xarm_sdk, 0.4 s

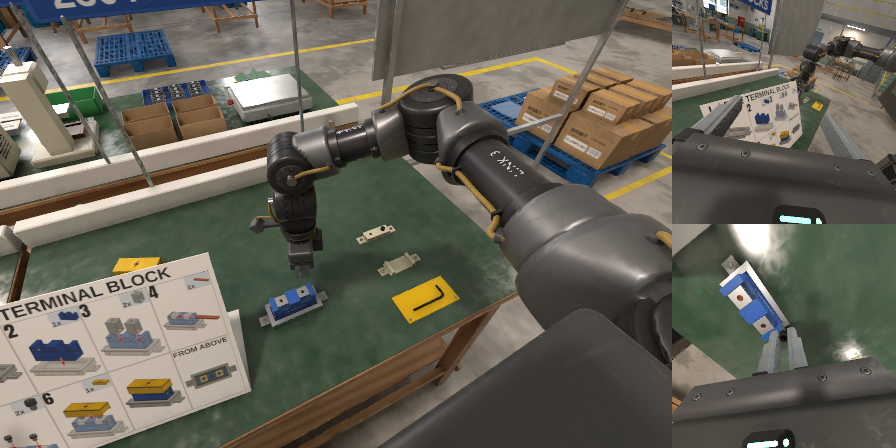R 532 -181 922, 0 -1 -100, 92 -38 0, 11. L 408 409 1172, 43 -90 -10, -90 -44 4, 110. Head -29 46. Camera 121 -38 1509, 61 -33 -72, -48 -88 0
right.set_servo_cartesian([532.2, -180.6, 922.0, -180.0, 0.4, 67.6])
right.set_gripper_position(88)
left.set_servo_cartesian([407.8, 409.0, 1172.0, 156.4, -83.9, -40.7])
left.set_gripper_position(850)
head.move(-28.6, 45.8)

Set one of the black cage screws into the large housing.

right.set_servo_cartesian([508.2, -111.4, 914.5, -179.8, 0.0, 69.9])
right.set_gripper_position(2)
left.set_servo_cartesian([407.5, 409.0, 1172.1, 156.6, -83.9, -41.0])
head.move(-28.5, 45.7)
